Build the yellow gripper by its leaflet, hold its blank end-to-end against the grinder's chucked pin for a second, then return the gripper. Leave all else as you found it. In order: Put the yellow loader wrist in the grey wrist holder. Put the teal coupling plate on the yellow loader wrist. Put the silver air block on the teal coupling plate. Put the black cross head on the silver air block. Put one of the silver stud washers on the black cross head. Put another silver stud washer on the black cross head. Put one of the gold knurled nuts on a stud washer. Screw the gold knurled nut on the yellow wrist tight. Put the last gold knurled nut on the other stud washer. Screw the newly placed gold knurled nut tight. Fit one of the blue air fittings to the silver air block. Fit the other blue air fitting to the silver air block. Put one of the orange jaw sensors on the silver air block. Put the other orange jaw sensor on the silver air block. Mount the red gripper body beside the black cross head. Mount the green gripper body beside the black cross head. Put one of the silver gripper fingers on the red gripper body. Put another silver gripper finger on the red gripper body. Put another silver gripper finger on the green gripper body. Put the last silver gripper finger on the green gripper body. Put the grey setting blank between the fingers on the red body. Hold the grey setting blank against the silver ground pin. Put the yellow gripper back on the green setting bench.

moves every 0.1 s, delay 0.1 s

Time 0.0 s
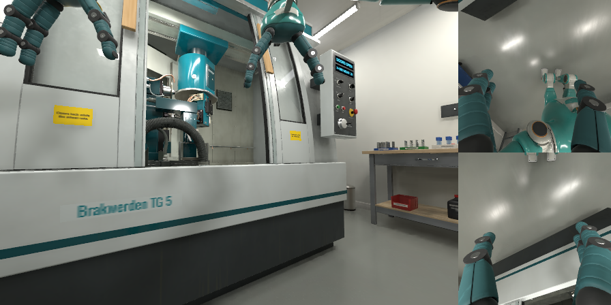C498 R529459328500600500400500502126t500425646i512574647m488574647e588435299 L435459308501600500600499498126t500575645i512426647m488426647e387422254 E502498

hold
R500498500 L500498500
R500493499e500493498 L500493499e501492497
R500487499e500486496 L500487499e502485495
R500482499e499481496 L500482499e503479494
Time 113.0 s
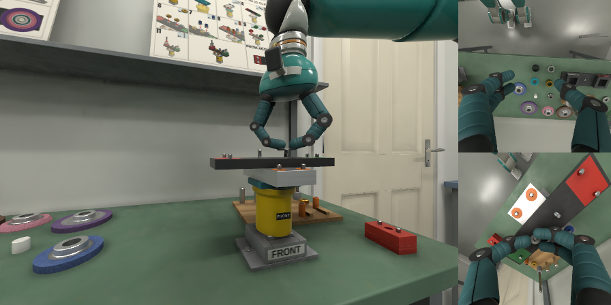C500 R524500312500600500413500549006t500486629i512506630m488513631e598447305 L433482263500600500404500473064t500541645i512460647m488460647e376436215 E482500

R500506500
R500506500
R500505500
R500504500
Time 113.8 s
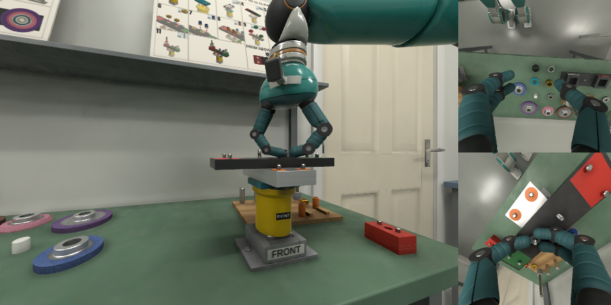C500 R524503312500600500413500550006t500486629i512507631m488513631e598449305 L433482263500600500404500473064t500541645i512460647m488460647e376436216 E482500

hold
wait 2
Rt500502499
Rt500501500m500498499
Rt500499500i500501500m500501500
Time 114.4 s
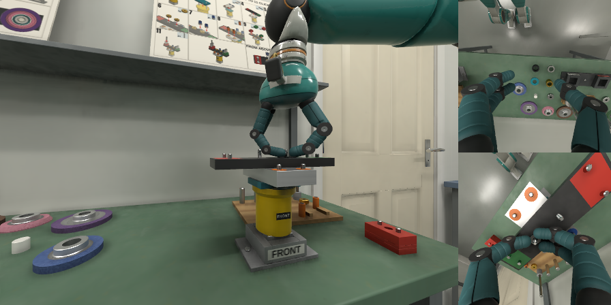C500 R524503312500600500413500550006t500486629i512507631m488513631e598449305 L433482263500600500404500473064t500541645i512460647m488460647e376436215 E482500

Rt500498500i500502500m500502500
Rt500496500i500504500m500504500
Rt500495500i500510500m500505500
Rm500502500
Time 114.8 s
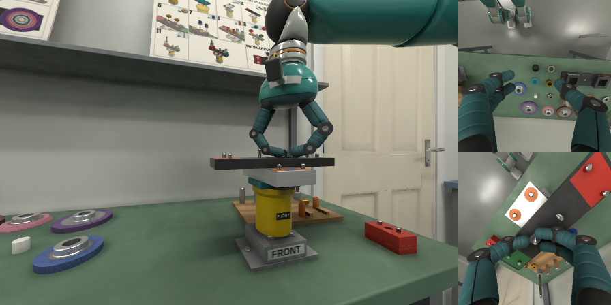C500 R524503312500600500413500550012t500484629i512509631m488515631e598449305 L433482263500600500404500473064t500541645i512460647m488460647e376436215 E482500

hold
R500499500
R500495500t500501500
R500489500
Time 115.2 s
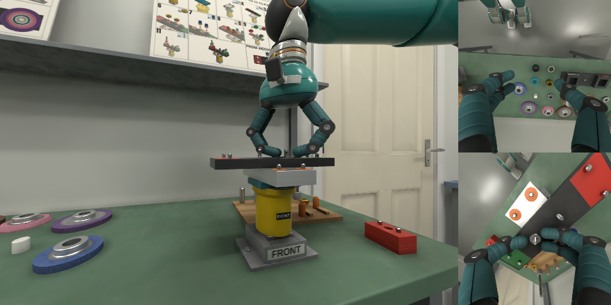C500 R524503312500600500413500550019t500481629i512517631m488517631e598448305 L433482263500600500404500473064t500541645i512460647m488460647e376436215 E482500

R500483500501501500500
R501481502501504500500
R503484508500509499500
R505490515500514499500
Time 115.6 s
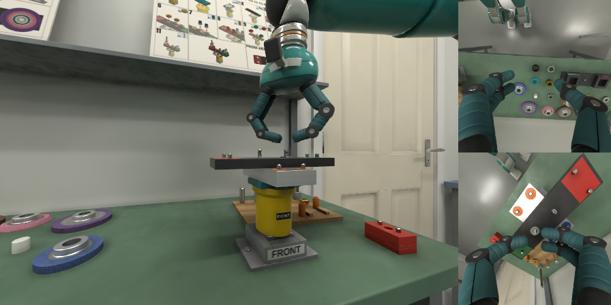C500 R525496313500600500415500553018t500482629i512517631m488517631e598446305 L433482263500600500404500473064t500541645i512460647m488460647e376436216 E482500

R508499524500520500500
R511508532500526500500
R512520535500531500500
R511529535500535500500e503507501
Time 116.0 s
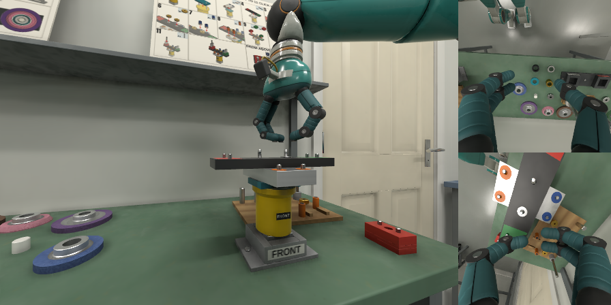C500 R529498326500600500442500582018t500482629i512517631m488517631e599448305 L433482263500600500404500473064t500541645i512460647m488460647e376436215 E482500

R510536532500537500500e501510503
R509540529501537500500e499513505
R508544526501537500500e499516506
R508543525501537500500e497513506
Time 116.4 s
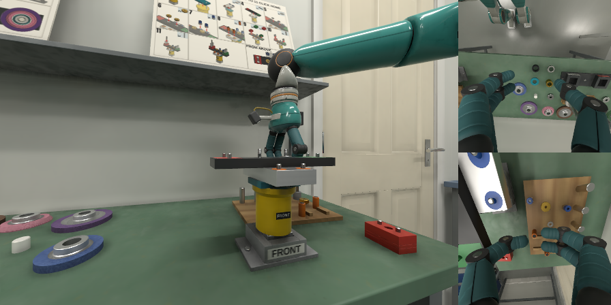C500 R532512338501600500487501599018t500482629i512517631m488517631e599452306 L433482263500600500404500473064t500541645i512460647m488460647e376436216 E482500

R507539522500534500500e497513506
R506533518500528500500
R504524512501520500500
R502515508501513500500
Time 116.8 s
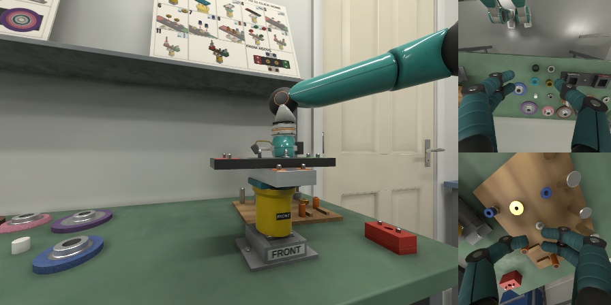C500 R535528346501600499534501594018t500482629i512517631m488517631e597458308 L433482263500600500404500473064t500541645i512460647m488460647e376436215 E482500

R501507503
hold
hold
hold
R500500501500501500500
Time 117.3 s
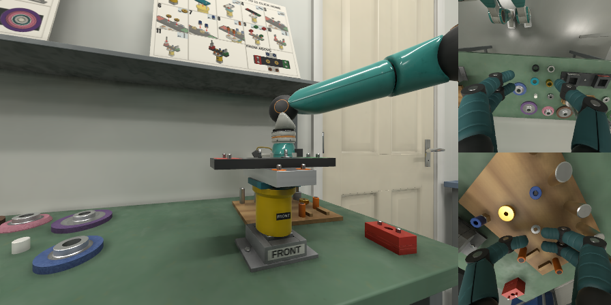C500 R535531348501600499541500591018t500482629i512517631m488517631e597460309 L433482263500600500404500473064t500541645i512460647m488460647e376436215 E482500

hold
R500500500500500500500
hold
hold
hold
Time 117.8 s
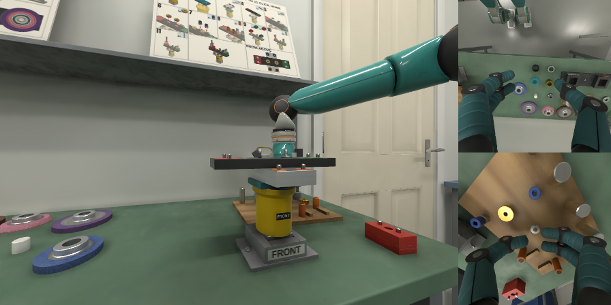C500 R535531348501600500541500591018t500482629i512517631m488517631e597460309 L433482263500600500404500473064t500541645i512460647m488460647e376436215 E482500

hold
R500501500
R499502501
R499504501
R499505501501500501500
R499505500
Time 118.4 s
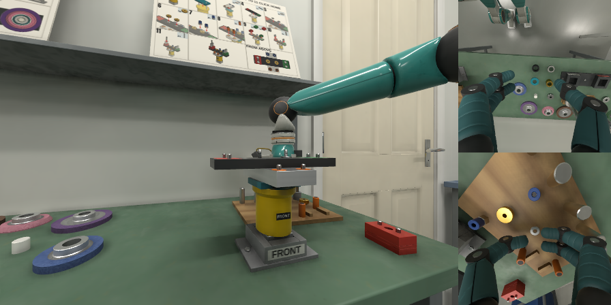C500 R535532348500600500541500591018t500482629i512517631m488517631e597460309 L433482263500600500404500473064t500541645i512460647m488460647e376436215 E482500

R500505500
R500505500
R500506500
R500506500
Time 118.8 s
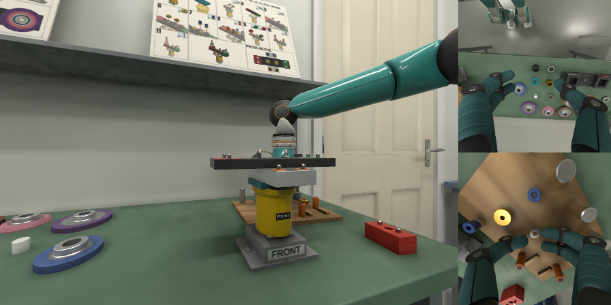C500 R535535348500600500541500591018t500482629i512517631m488517631e597461310 L433482263500600500404500473064t500541645i512460647m488460647e376436215 E482500

R500506500
R500506500
R500506500
R500505500
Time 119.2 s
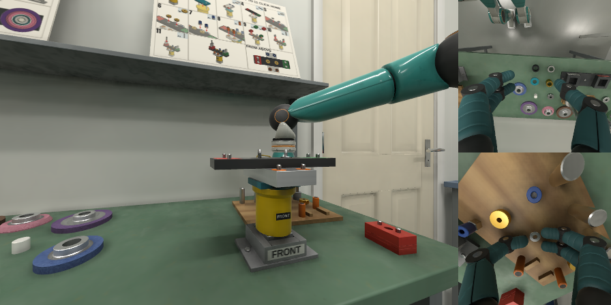C500 R535538348500600500541500591018t500482629i512517631m488517631e597462310 L433482263500600500404500473064t500541645i512460647m488460647e376436215 E482500

R500505500
R500500500
hold
hold
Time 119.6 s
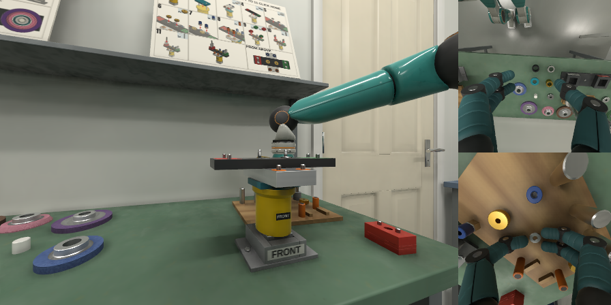C500 R535538348500600500541500591018t500482629i512517631m488517630e597463310 L433482263500600500404500473064t500541645i512460647m488460647e376436215 E482500

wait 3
Rt500503500i500497500m500497500
Rt500505500i500495500m500495500
R500501500
Rt500504500i500495500m500495500
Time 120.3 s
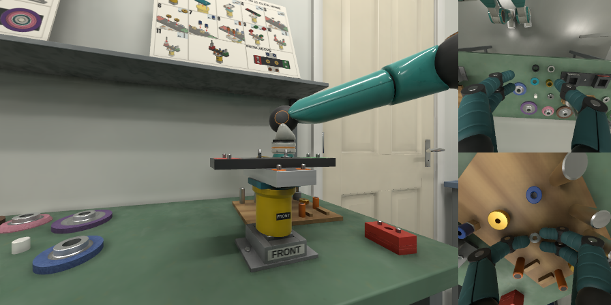C500 R535538348500600500541500591012t500485629i512514631m488514630e597463310 L433482263500600500404500473064t500541645i512460647m488460647e376436215 E482500

R500502500t500503500i500495500m500495500
Rt500498500i500499500m500500501
Rt500500499i500499499m500499499
R499502499t500502498i500498498m500498498
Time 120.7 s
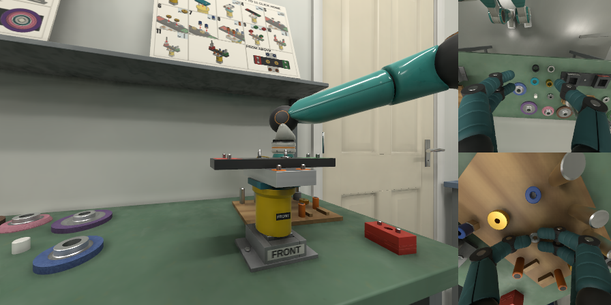C500 R535538349500600501541500591009t500486630i512512631m488512631e597463310 L433482263500600500404500473064t500541645i512460647m488460647e376436216 E482500

hold
Rt500503499i500497499m500497499
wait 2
R500498500
R500496500
